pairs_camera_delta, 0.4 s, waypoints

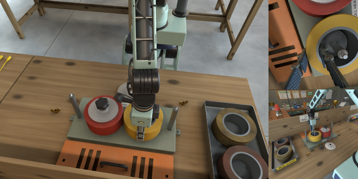R 25 155 704, -1 63 78, 15 -77 62, 31. Base. Camera 729, 1 -63 -77

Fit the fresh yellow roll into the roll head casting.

position x=+0 y=+0 z=-2 rotation rx=+1.0 ry=+0.0 rz=+0.0 grip=-12 | base forward=+0 left=+1 turn_left=+0.0
